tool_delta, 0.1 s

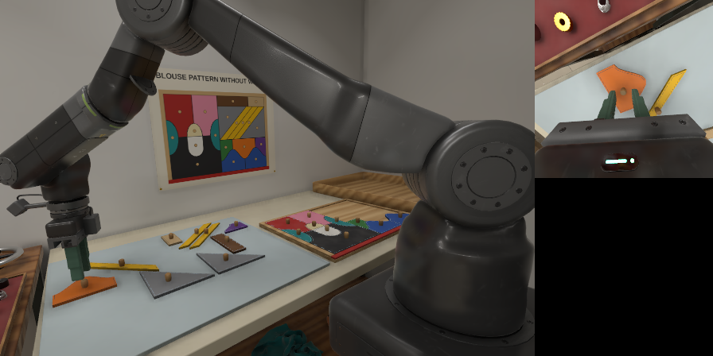R -400 275 527, 0 100 0, -28 0 96, 28. Base. Camera 1128, -1 18 98, 100 4 0

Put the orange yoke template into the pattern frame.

R498501500 B500500500
